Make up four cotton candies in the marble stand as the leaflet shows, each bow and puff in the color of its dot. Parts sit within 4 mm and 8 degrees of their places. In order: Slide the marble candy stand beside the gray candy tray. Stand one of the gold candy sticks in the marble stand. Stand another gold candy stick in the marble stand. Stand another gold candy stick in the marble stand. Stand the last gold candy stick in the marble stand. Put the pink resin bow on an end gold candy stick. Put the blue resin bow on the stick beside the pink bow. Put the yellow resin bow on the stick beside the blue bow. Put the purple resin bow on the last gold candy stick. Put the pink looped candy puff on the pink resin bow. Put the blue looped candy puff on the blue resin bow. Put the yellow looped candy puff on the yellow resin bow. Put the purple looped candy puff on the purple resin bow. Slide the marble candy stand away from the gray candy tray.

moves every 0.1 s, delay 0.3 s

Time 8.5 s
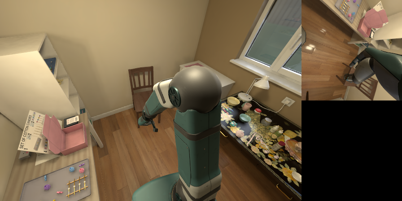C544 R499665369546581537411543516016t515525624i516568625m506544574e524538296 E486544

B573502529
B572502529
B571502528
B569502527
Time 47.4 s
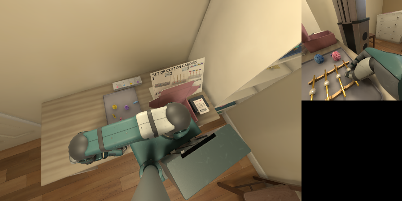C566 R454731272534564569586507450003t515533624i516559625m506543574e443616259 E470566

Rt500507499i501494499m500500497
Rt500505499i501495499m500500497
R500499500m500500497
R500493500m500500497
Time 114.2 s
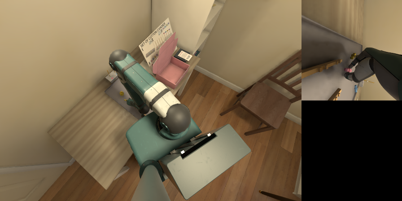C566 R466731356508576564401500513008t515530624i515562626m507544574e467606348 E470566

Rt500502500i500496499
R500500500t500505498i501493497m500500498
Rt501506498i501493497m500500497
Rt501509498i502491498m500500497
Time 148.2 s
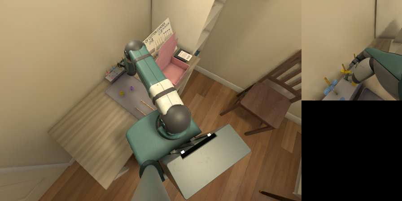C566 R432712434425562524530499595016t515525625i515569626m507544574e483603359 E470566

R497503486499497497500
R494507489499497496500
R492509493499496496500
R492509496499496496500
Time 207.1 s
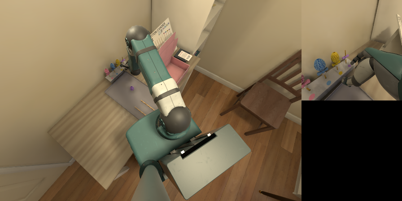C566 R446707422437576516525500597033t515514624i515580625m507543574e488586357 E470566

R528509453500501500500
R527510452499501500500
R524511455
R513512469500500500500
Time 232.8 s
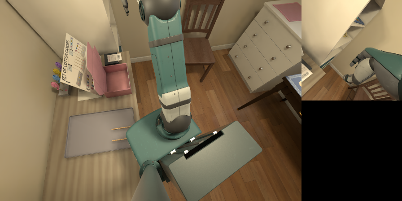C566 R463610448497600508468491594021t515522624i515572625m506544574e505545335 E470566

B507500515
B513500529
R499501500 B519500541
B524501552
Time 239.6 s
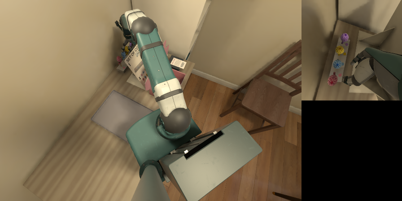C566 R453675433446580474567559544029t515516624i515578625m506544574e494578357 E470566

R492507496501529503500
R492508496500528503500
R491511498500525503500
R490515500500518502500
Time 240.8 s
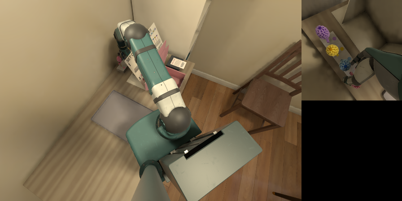C566 R442689433438576522574565485029t515516624i515578625m506544574e487583356 E470566

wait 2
R499500501500499500500
R497499501
R496499501
R497499501
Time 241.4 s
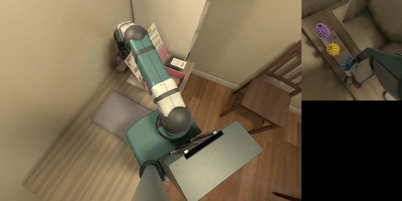C566 R442690434438575522574565486029t515516624i515578625m506544574e486585356 E470566

R498499500
hold
hold
hold
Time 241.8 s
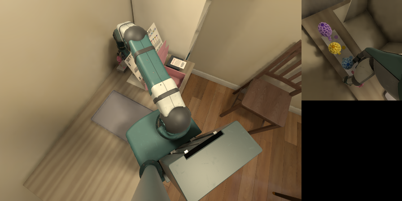C566 R440690434438575522575565486029t515516624i515578625m506544574e486586356 E470566

hold
R499500501
hold
R499500501
hold
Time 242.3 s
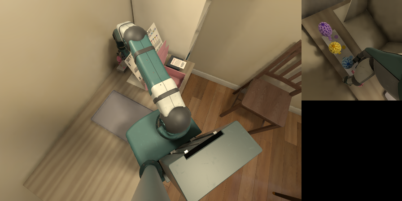C566 R440690434438575522575565486029t515516624i515578625m506544574e486586356 E470566

hold
hold
R503497498t500488500i500511500
R506493496t500478500i500522500
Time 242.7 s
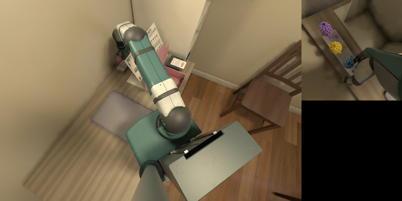C566 R440690435438575521575565486029t515516624i515578625m506544574e485587356 E470566

R509486496501499500500
R510481497501496500500
R511476502502489499500
R513475508504482499500
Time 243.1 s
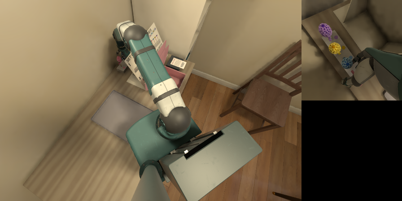C566 R441689434438575522574565486044t515507625i515588626m506544574e486584356 E470566

R515479514506477499500
R514483518506475498500
R514488520507474497500
R514492521507473496500
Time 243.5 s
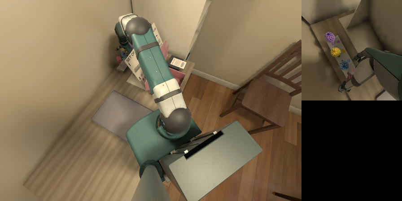C566 R446679434436575515576565501062t515494624i515599625m506544574e490576354 E470566

R515494522507473495500
R515497523508473495500
R515500523508473494500
R514503522507473494500
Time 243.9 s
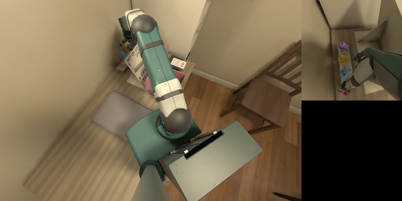C566 R452673442437577497571560537062t515494624i515599625m506544574e495576356 E470566

R513507521507474493500
R512511520507474493500
R509518515507476493500
R504523509506480494500
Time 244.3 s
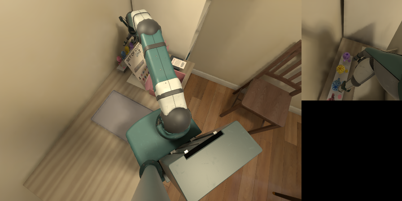C566 R458673450446583483557550565062t515494624i515599625m506544574e498583361 E470566

R500523503504487496500
R497521499502493498500
R496516497501497499500
R497511497500498500500
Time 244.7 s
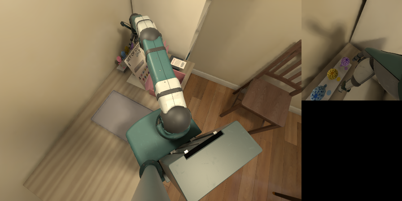C566 R463681458466590474530537588062t515494624i515599625m506544574e500594364 E470566

R497509497500499500500
R497508497
R499505498
hold
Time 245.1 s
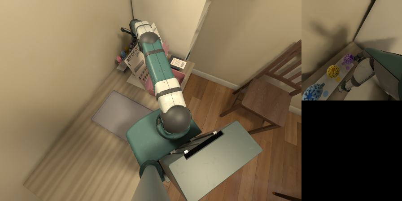C566 R462688457469591473524535591062t515494624i515599625m506544574e499599365 E470566

hold
hold
R498499501
R497499502500499500500
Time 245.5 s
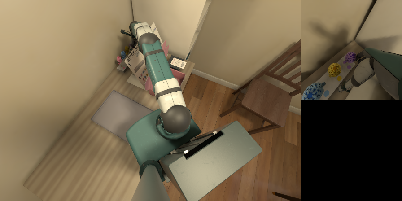C566 R461690456469591473523535591062t515494624i515599625m506544574e498599365 E470566

R497499502
R498499501
R498500501
hold
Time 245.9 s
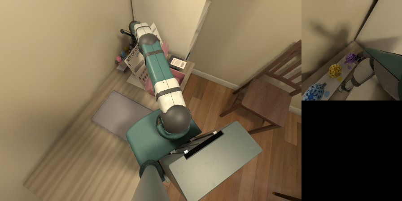C566 R460690457470591473523535591062t515494624i515599625m506544574e498600365 E470566

hold
hold
hold
hold
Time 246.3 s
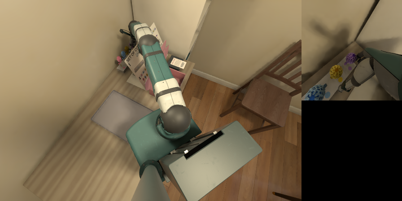C566 R460690457470591473523535591062t515494624i515599625m506544574e498602365 E470566

R503496502
R507491505500501500500
R508489506500502500500
R506488506500502500500
R499483509501503501500
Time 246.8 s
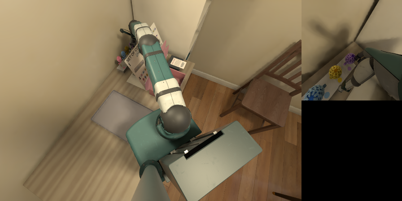C566 R461689458470591473523535591062t515494624i515599625m506544574e498601365 E470566

R493478511502505503500
R490480508501510505500
R491486504500515507500
R494496500499518508500
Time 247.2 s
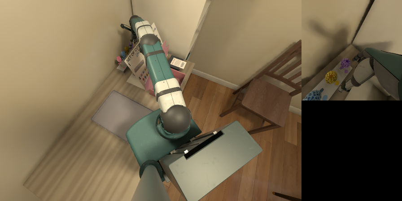C566 R462684461468591474526534590062t515494624i515599625m506544574e499601365 E470566

R495504497499518508500
R494507497500515507500
R493506498501511506500
R496503499501506503500
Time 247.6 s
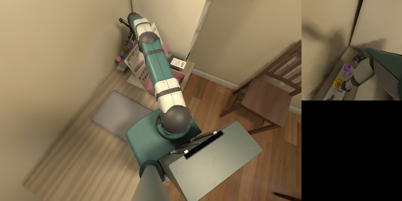C566 R458678463453587484543538582062t515494624i515599625m506544574e498598365 E470566

hold
R500500500
R500500500500500500500
hold
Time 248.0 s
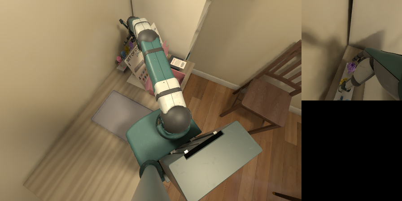C566 R455680462446583491551541576062t515494624i515599625m506544574e498595364 E470566

R499500498
R499499497
R498499497
R498500497500499500500
R499500497
R499500497
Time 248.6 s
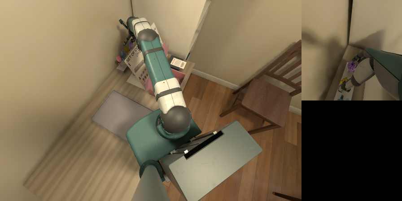C566 R455680462445583491551541576062t515494624i515599625m506544574e497594363 E470566

hold
R499500499
hold
hold
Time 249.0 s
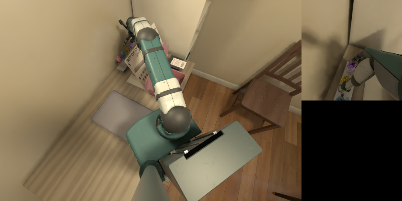C566 R454680460446583491550541576062t515494624i515599625m506544574e497592363 E470566

hold
R500500499
R499500498
hold
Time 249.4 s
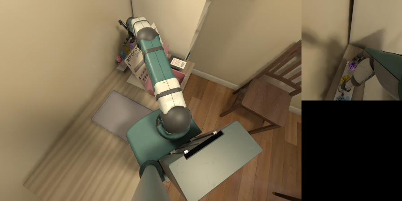C566 R454680460446583491550541576062t515494624i515599625m506544574e497592363 E470566

hold
hold
hold
hold
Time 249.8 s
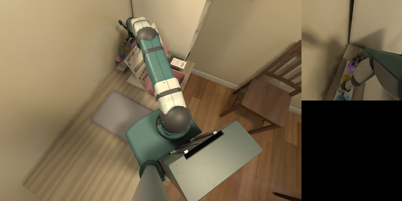C566 R454680460446583491550541576062t515494624i515599625m506544574e497591363 E470566

R501500501
R502500502
R502500504
R502500504
R502500504
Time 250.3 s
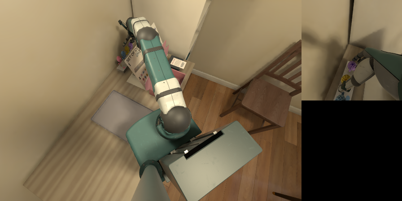C566 R454680460446583491550541576062t515494624i515599625m506544574e497592363 E470566

hold
hold
hold
R502495501500501500500
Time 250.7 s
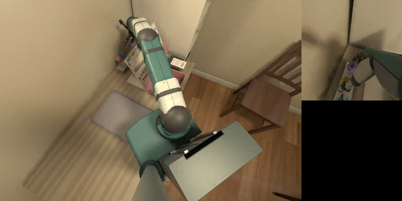C566 R455680461446584491550541576062t515494624i515599625m506544574e497594363 E470566

R505490502
R506488502
R504488501
R500489500501495498500
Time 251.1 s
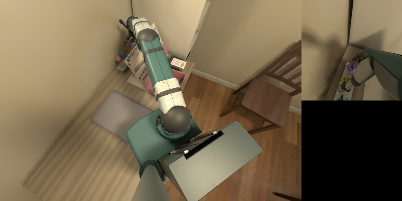C566 R455680462446584491550541576062t515494624i515599625m506544574e498593363 E470566

R496489499502489496500
R491492496503483493500
R488494492504478492500
R486497489505475491500
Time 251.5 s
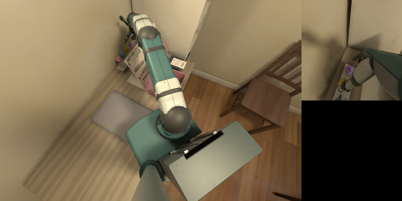C566 R456674462447584491549540578062t515494624i515599625m506544574e498590363 E470566

R486500487505474490500
R488504486504474490500
R491507486504474489500
R494511486504474489500
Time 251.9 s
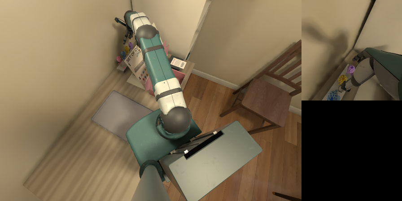C566 R452671459462591482527530592062t515494624i515599625m506544574e496588362 E470566

R498513487504474489500
R501514489503477490500
R503514491502481492500
R504513494502486494500
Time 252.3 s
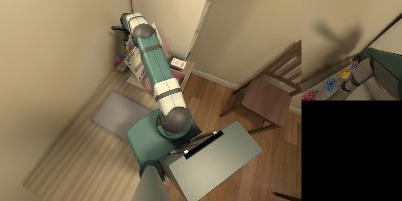C566 R450675453485596477492522597062t515494624i515599625m506544574e494586360 E470566

R504509496501490495500
R502505497500494497500
hold
hold
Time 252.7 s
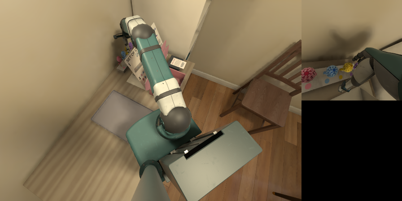C566 R452681449504598480467520592062t515494624i515599625m506544574e493587360 E470566

R500500500
hold
R501500498
R502500495
R502499494
R501499495
